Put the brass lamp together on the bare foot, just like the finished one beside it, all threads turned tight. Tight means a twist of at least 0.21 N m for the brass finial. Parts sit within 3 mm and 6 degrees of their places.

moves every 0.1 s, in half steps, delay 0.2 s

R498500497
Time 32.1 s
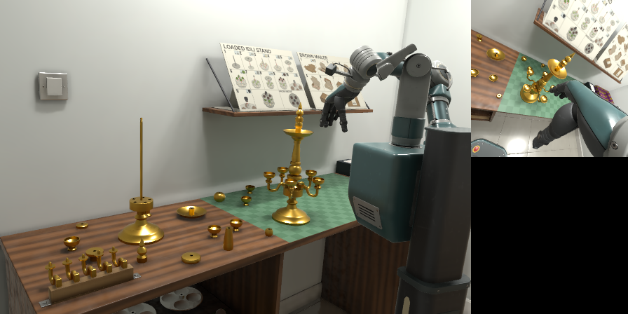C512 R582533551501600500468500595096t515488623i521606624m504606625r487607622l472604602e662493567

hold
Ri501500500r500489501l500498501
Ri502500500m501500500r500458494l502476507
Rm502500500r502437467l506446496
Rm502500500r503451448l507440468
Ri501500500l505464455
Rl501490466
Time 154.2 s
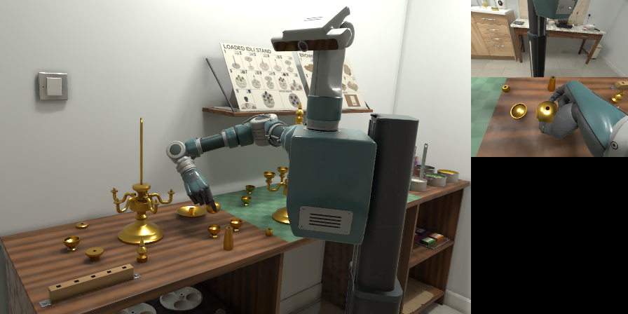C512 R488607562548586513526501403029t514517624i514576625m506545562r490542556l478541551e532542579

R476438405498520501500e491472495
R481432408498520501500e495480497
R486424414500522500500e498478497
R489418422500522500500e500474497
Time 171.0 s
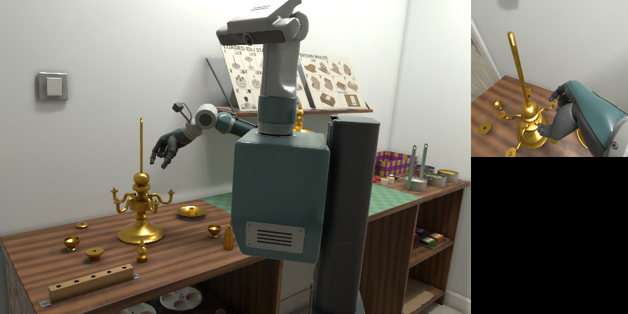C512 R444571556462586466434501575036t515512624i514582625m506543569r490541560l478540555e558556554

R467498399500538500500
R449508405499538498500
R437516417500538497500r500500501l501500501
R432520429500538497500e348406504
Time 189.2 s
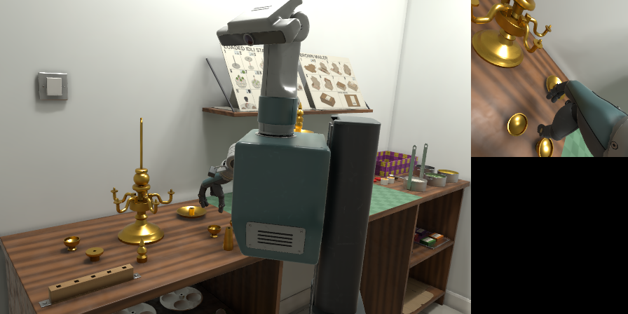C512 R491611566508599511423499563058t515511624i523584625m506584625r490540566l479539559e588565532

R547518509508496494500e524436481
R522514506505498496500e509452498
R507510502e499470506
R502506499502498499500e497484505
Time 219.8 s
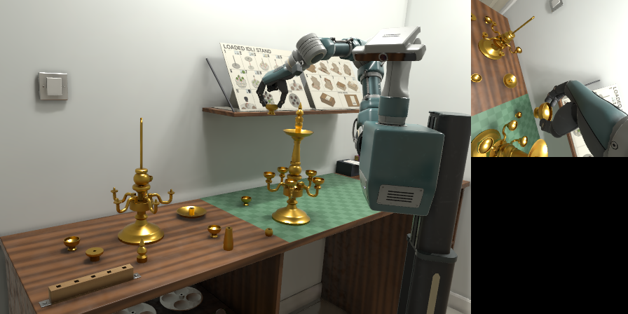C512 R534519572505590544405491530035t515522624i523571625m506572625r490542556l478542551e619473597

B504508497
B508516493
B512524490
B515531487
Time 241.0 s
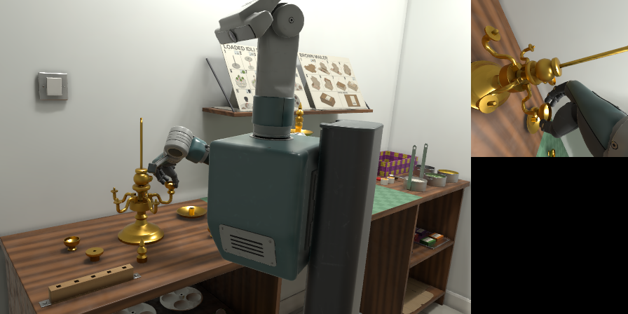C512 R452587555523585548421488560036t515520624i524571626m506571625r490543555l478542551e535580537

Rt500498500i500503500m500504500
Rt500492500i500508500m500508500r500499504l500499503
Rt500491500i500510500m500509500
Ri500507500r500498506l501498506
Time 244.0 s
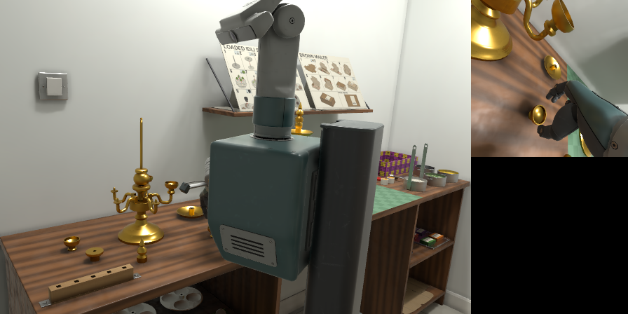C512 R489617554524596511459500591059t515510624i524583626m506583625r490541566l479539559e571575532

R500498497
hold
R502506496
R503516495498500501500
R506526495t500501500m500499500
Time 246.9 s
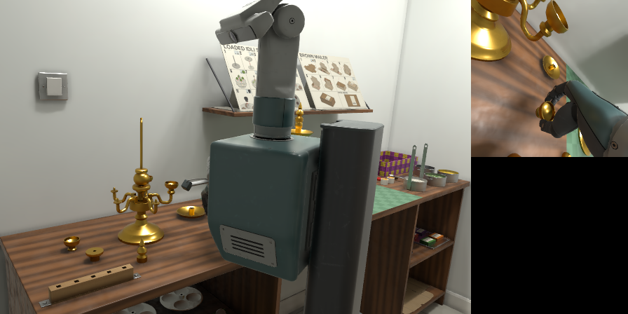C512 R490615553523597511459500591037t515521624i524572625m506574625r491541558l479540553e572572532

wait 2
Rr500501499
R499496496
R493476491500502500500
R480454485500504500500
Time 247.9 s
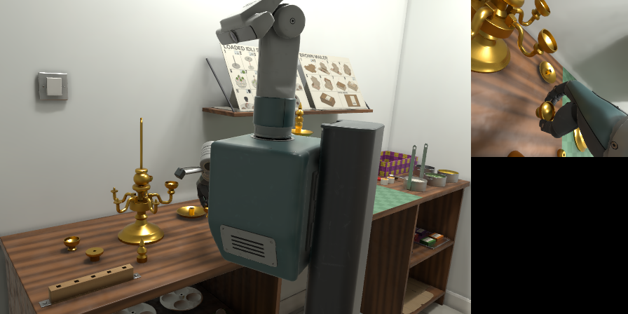C512 R485604550523597510462500592037t515521624i524572625m506574625r490542556l478542551e565576534

R459460474e456422537
R463460476500504500500e462408535
R459460474498504501500e454414526
R453460473498504501500e449418520
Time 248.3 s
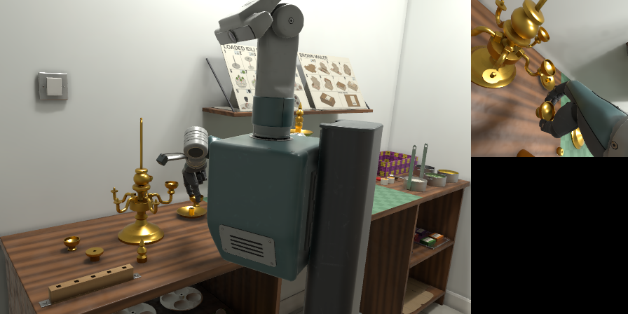C512 R474594544524597509464500593037t515521624i524572625m506574625r490542556l478542551e549570540

R451460473498504501500e443428512
R440454469500506500500e432422507
R425448462500506500500e410416499
R411444461501508502500
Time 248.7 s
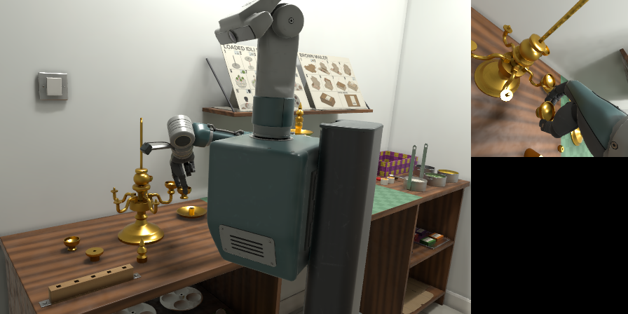C512 R464586539524597508467500595037t515521624i524572625m506574625r490542556l478542551e538553544

R402448463501510502500e400422477
R400456469500512500500e400414464
R397460479498512501500e406418454
R394474494500514503500e411434448
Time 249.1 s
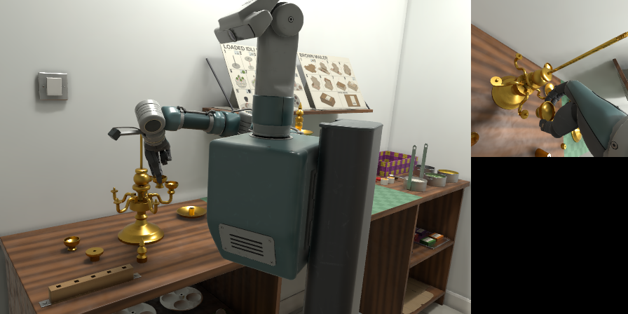C512 R445575532524597507474500597037t515521624i524572625m506574625r490542556l478542551e517537542

R394488514501518502500e412444440
R405506541501518502500e423464444
R421522567500518503500e435500457
R446536583500516503500e451528473
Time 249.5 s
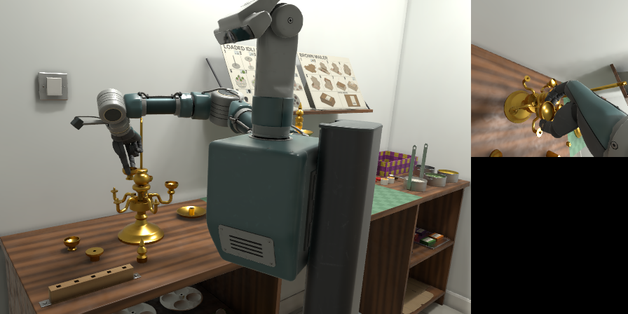C512 R423571533525597504486500599037t515521624i524572625m506574625r490542556l478542551e497521531

R467546587501514502500e464540483
R483544569502510503500
R492536542
R498524520
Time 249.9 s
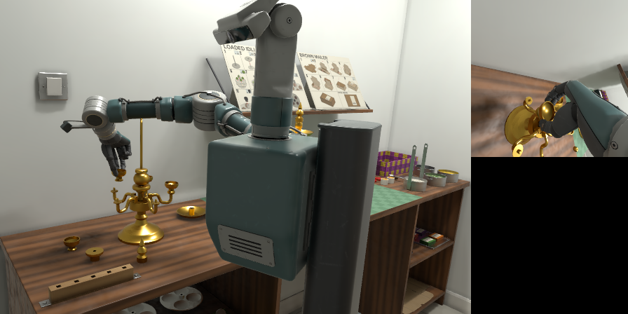C512 R412578550524597501497500600037t515521624i524572625m506574625r490542556l478542551e486523524

R499512506502500499500
R500506500
R500502497
hold
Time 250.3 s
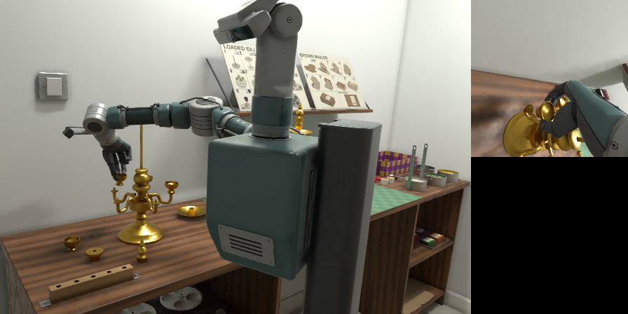C512 R411583554524597501498500600037t515521624i524572625m506574625r490542556l478542551e484527523

hold
R489500496498502501500
R478504494
R478506494
R485504497499500498500
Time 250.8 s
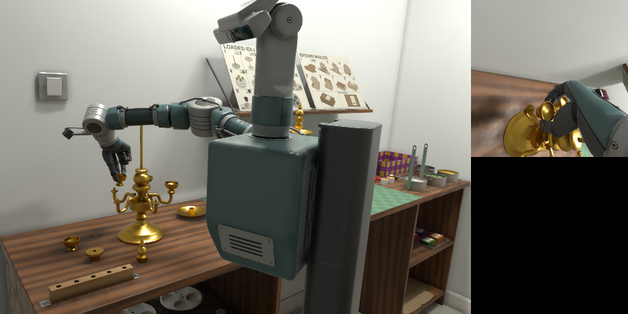C512 R410583555524597500499500600037t515521624i524572625m506574625r490542556l478542551e483528522

R492500499
hold
R502502499
R506506501
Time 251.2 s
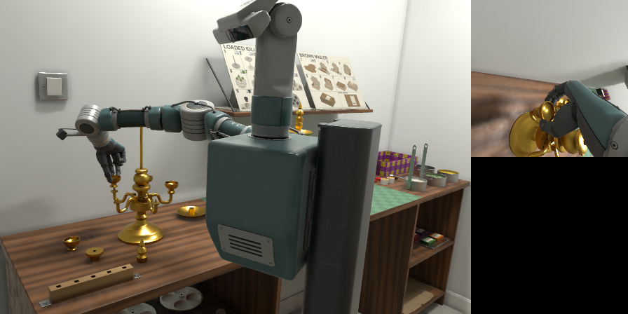C512 R406584554525597499499501600037t515521624i524572625m506574625r490542556l478542551e478530518

R506508501
R506508501
R503506498
R502506496
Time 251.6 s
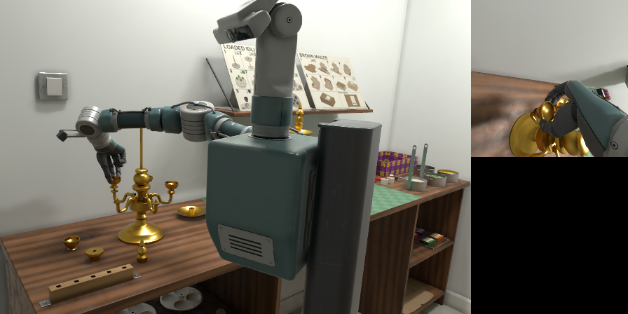C512 R406585555524597499499501600037t515521624i524572625m506574625r490542556l478542551e478531519

hold
R501500494
hold
hold
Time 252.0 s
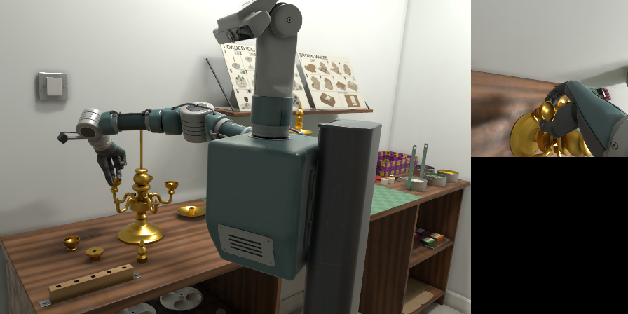C512 R406587555525597499499501600037t515521624i524572625m506574625r490542556l478542551e478532519

R505504496
R506510495
hold
R505504496
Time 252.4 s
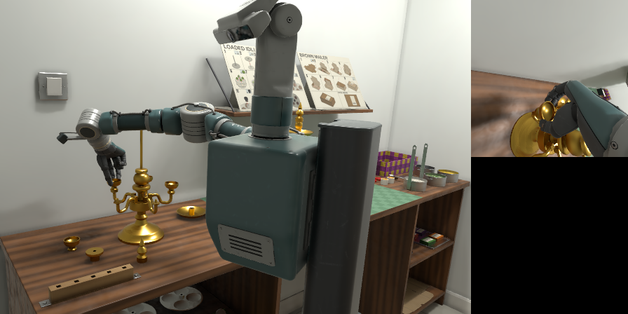C512 R406587555524597499499501600037t515521624i524572625m506574625r490542556l478542551e479532519

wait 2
Rt500515497i499493499m500493499
Rt500505499i500497499m500497499
R503502498t500499500i500501500m500501500
Rt500499500i500501500m500501500
Rt500499500i500502500m500502500
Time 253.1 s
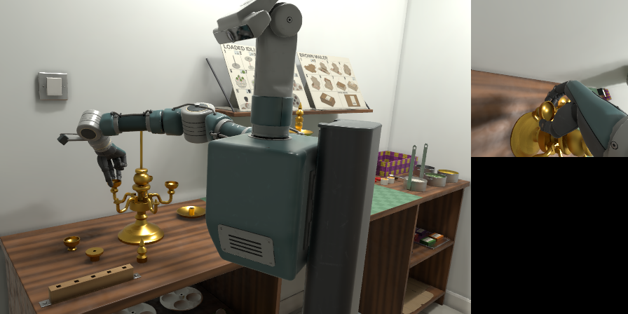C512 R407588555524597500499501600038t516521624i524573625m506574625r490542556l478542551e479532520

Rt500498500i500502500m500502500
Rt500494500i500506500m500505500r500499501l500499501
R502498496t499492500i500508500m500507500r500497503l500498504
Rr500499506l500499503
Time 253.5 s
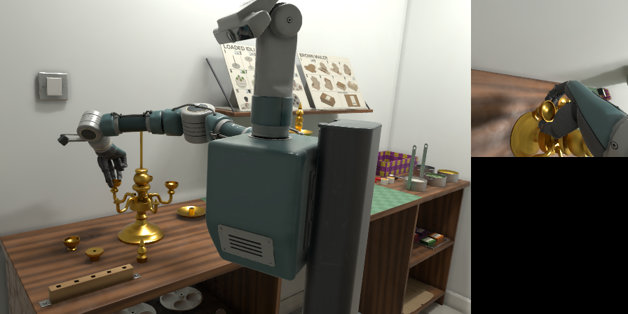C512 R407588555524597499499501600043t516518624i524576625m506576625r490542556l478542551e479532520

Rr500499505l501498503
Ri499501500l501498503
Rr500500502
Rr500500502
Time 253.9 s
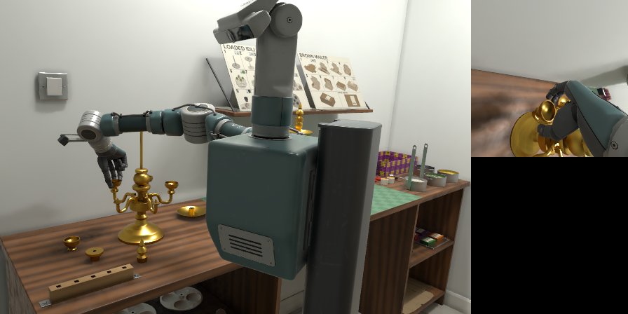C512 R407588555524597499499501600058t515511624i524583625m506583625r490540561l478540555e479532520

Rr500500502l501500501
R500494497r500500502
R499484498l500501501
R495472497500498500500r500500501
R484462490500494500500l500501501
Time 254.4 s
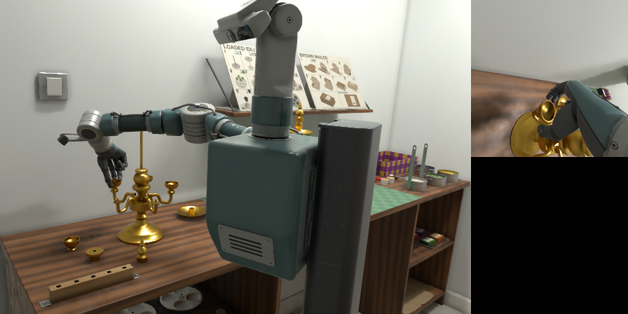C512 R407588555524597499499501600058t515510624i523583625m506583625r490540565l479538558e479532520

R474462480500490500500
R457482458501480502500l500500501
R442508436501472502500e466504460
R442534423502468499500
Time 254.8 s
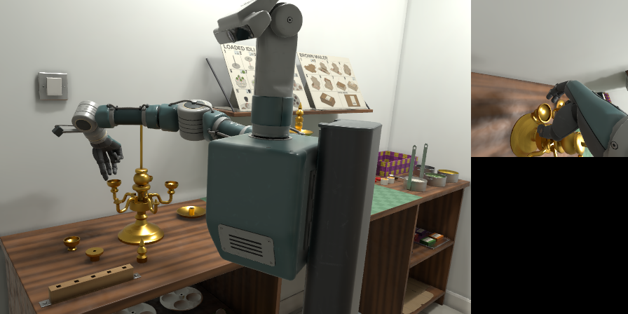C512 R402581553524597500494501600058t515510624i523583625m506583625r490540566l479539559e476530517

R453550420502466499500
R465566423500466500500
R475574426501466502500
R482576428501468502500
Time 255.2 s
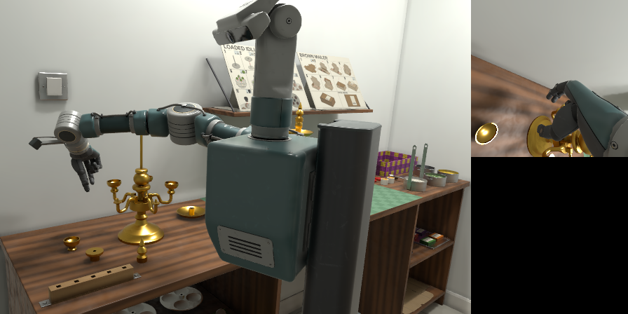C512 R391589537524597507470501595058t515510624i523583625m506583625r490540566l478539560e471532510

R487580429500468500500e493530495
R491578436500470500500
R495572445501474502500
R499556463500480500500
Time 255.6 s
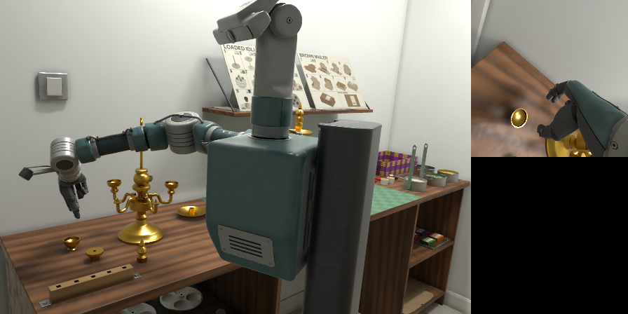C512 R386606523522597513448501586058t515510624i523583625m506583625r490540566l478539560e470538510

R500536480500488500500
R499518493498494501500
R502508496
R502502499500498500500
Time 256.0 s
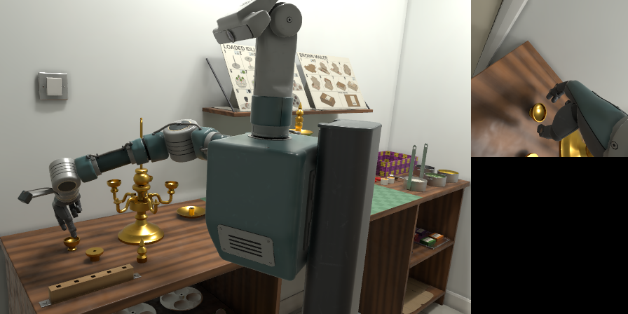C512 R386617517520597516438500578058t515510624i523583625m506583625r490540566l478539560e469543510

hold
hold
hold
R502510499
R501520502t500504500i500497500m500498500
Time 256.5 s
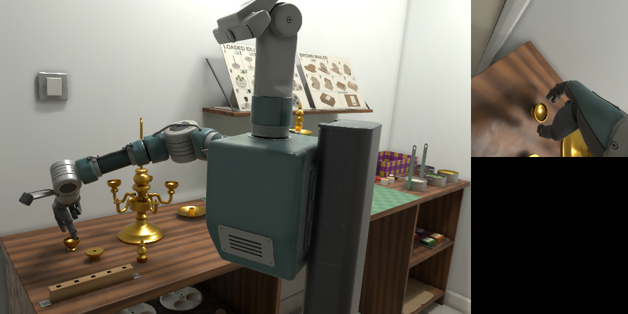C512 R386617517520597516437500577058t515510624i523583625m506583625r490540566l478539560e470544510

R501526502i500498500m500499500
R500524500t500510500i500495500m500496500r500501499l501500499
R502520499t500501500i501500500m500500501r500500501l501500500
R502512499t500507500i500496500m500496500r500500499l500500499
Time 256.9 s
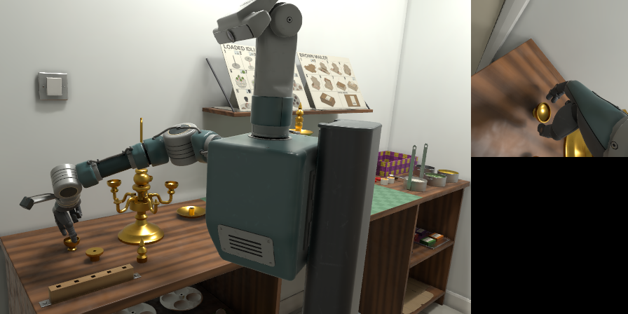C512 R385621518520597516437501577054t515513624i523582625m506582625r490540566l478539560e469547509

R502504499t500497500i500499500m500499500r500500501l500500501
hold
Ri500501500
Rt500504500i500495500m500495500
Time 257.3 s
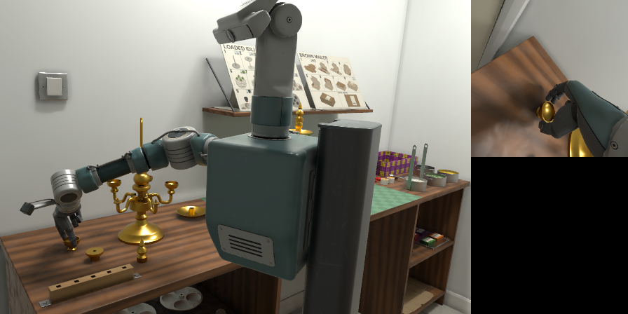C512 R385624518520597516437500577046t515518624i524578625m506579625r490540565l479539559e469549509

Ri500495500
Ri500495500m500495500
Rt500504500i500495500m500498500
Rt500499500i500495500m500500499
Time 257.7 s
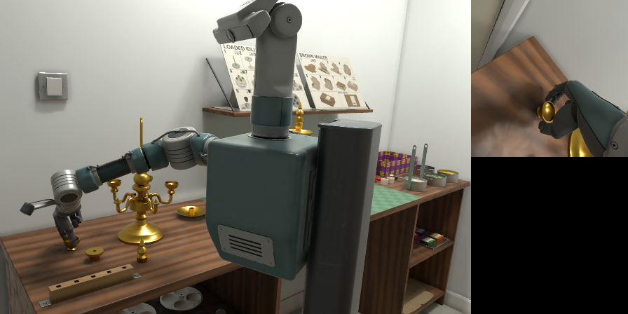C512 R385624518520597516437500577042t515518624i524575625m506576625r490540566l479539560e469549509

Rt500504499i500499499m500497499l500500499
Rt501513498i499496499m500494499r500500497l500500498
Rt502522495i499493498m500491498l501500497
R500492497t502521495i499491498m500490497r500500497e496494495
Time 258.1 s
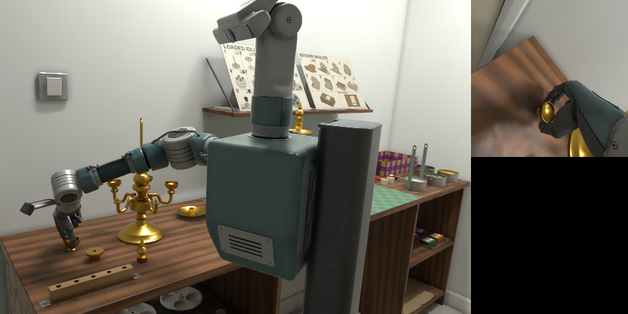C512 R385624518520597516437500577041t515518624i524572625m506575625r490540566l479539560e469549509

R500482497t501521495i499489498m500488497r500500497l501501497e498486497
R500468497r500500497
R503458498r500500497l500500498
R502458499r500500497l500500498
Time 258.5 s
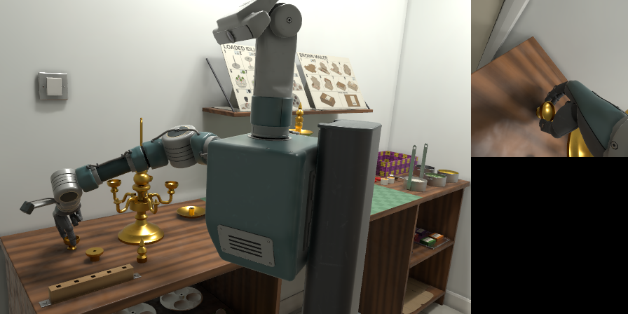C512 R385623518520597516437500577037t516521624i524572625m506574625r490540562l479539556e469547509

R500466497
R500478497r500501497l500501498
R500486497
hold
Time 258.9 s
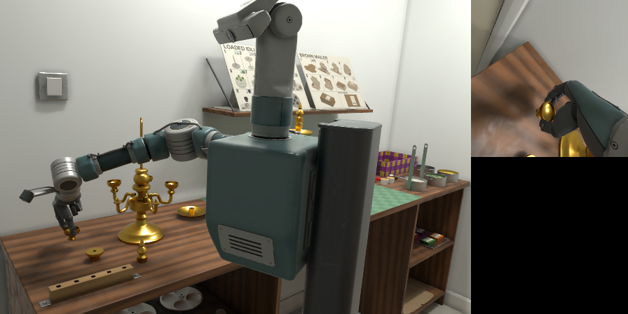C512 R385615518520597516437500578037t515521624i524572625m506574625r490540559l479540554e470543510

Rr499501499l500501499
hold
hold
R507474499501492502500t502521495r500502499l500501499
R517448505501482502500
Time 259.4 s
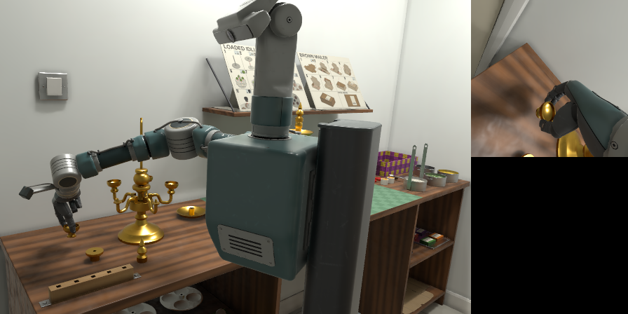C512 R385614518520597516437500578037t515521624i524572625m506574625r490541557l478541552e470542510

R530420515501472502500e548446551
R540408522500464500500e564436559
R545400528500460500500
R549404530500460500500
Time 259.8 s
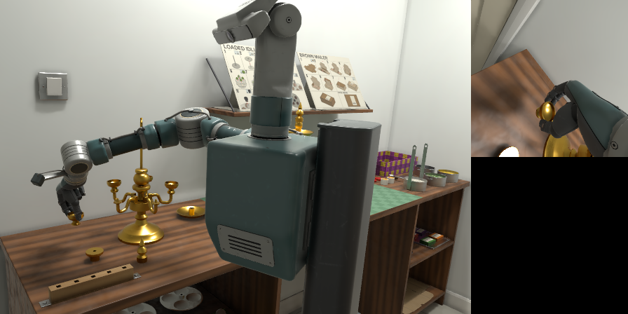C512 R389602521517597519426499567037t515521624i524572625m506574625r490543556l478542551e476535517

R555412531501462502500
R561422529501462502500
R567440527500462500500e594480546
R569458523500462500500e595490540
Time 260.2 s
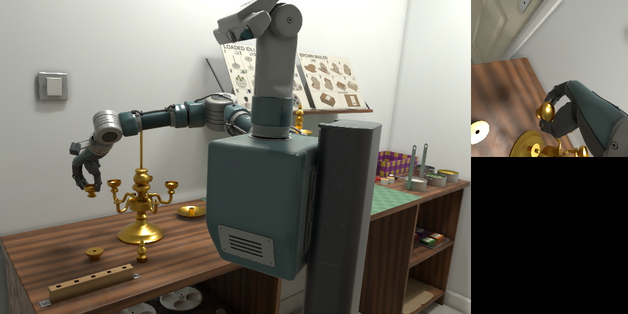C512 R400583528510597524410499543037t515521624i524572625m506574625r490543556l478542551e494524530

R570488514500462500500e590508536
R563514506500464500500e580522531
R544530498500472500500e554524521
R525530493500482500500e529518511
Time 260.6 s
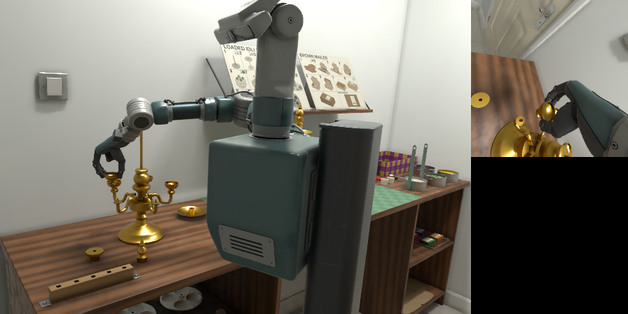C512 R414577532503597525401499517037t515521624i524572625m506574625r490543556l478542551e514522539

R508520491500490500500
R503510495
R502502496
hold
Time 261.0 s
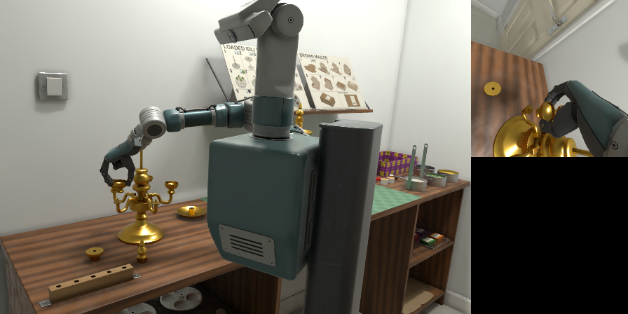C512 R419582531500597526400499504037t515521624i524572625m506574625r490543556l478542551e522526542

hold
hold
R500502484502500499500
R501506472502500496500
R499506470503498495500
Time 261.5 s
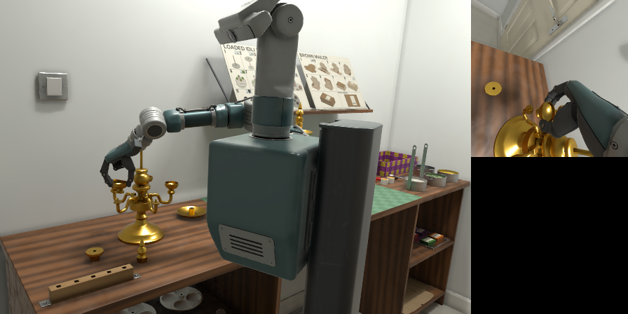C512 R419583531500597525400499505037t515521624i524572625m506574625r490543556l478542551e522526542

R500504477
R500500484502500499500
R501500492
R500504497
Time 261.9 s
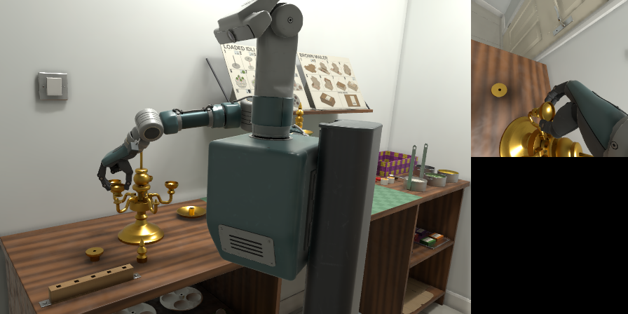C512 R419584526502596527400501504037t515521624i524572625m506574625r490543556l478542551e519526541

R498508501
R497508502m499488496
R497506500
R500506497
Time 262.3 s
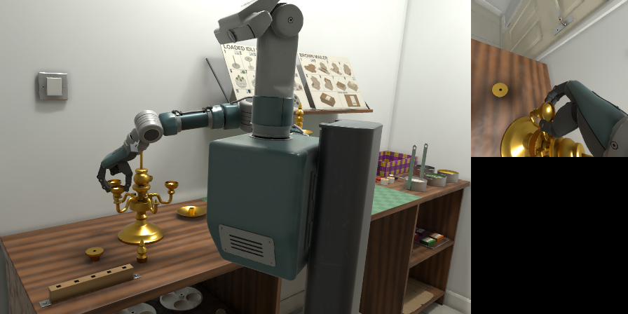C512 R418585527502596527400501504037t515521624i524572625m506574625r490543556l478542551e519526541

R502504496
R502502496
hold
hold
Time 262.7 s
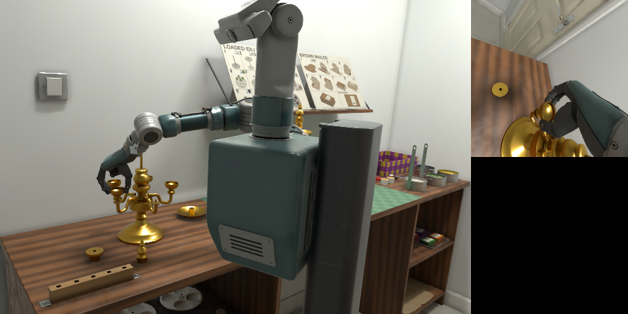C512 R418587527502596527400501504037t515521624i524572625m506573625r490543556l478542551e518527541

hold
R502504499
R503510500
R503508500
hold
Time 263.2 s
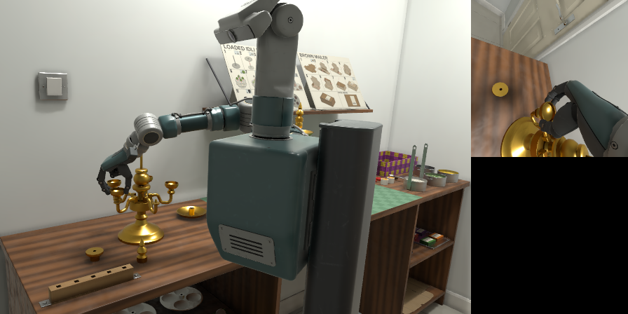C512 R418587527502596527400501504037t515521624i524572625m506573625r490543556l478542551e518527541

hold
R502500499t501516497i499493499m500491497
Rt500505499i500498499m500497499
R500498497t500499500i500501500m500501500
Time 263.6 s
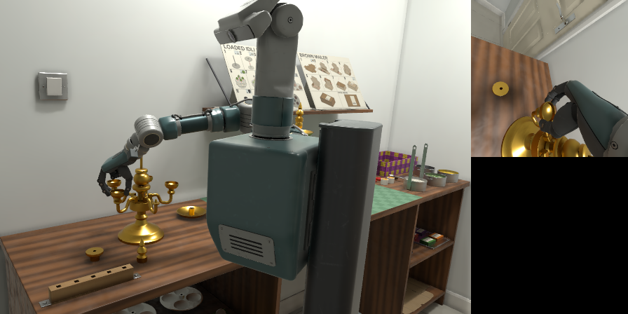C512 R418588527502596527400501504037t516521624i524572625m506573625r490543556l478542551e519528541

Rt500499500i500501500m500501500
Rt500499500i500501500m500501500
Rt500498500i500502500m500502500
Rt500494500i500506500m500506500r500499501l500499501
Rt499492500i500509500m500508500r500499502l501497503
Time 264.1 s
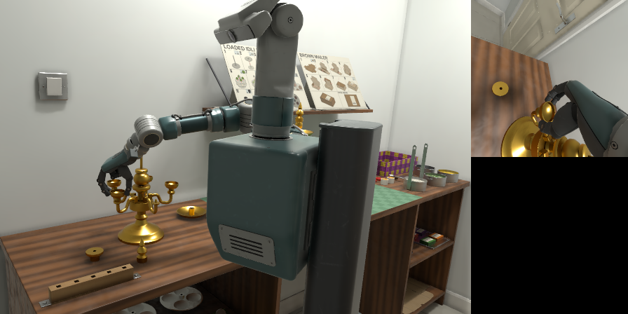C512 R418588527502596527400501504042t516518624i524574625m506576625r490543556l478542551e519528541

Rm500505500r500498506l501497504
Rr500499504l501499505
Rr500499507l500500503
Rm501500500l500500502
